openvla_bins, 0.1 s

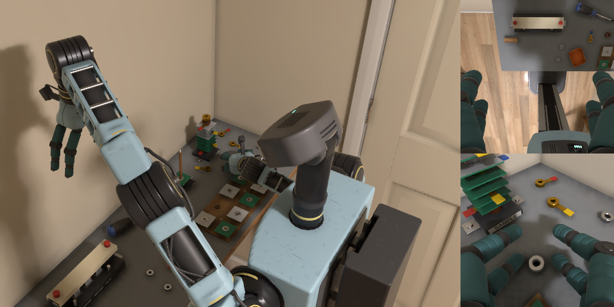R 13 16 1960, -27 -15 95, 96 -16 25, 31, tips 19 -23 131, 19 24 131, -19 24 131, -19 -24 131. L -300 -7 1222, -3 77 64, 51 -54 67, 112, tips 19 66 131, 19 -66 131, -19 -66 131, -19 66 131. Base. Camera 1302, 3 -77 -64

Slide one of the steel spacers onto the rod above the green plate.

128 129 128 128 128 128 46 128 131 126 128 123 126 128 124 126 128 132 125 128 128 128 128 128 128 255 128 128 128 128 128 128 128 128 128 128 128 128 128 128 128
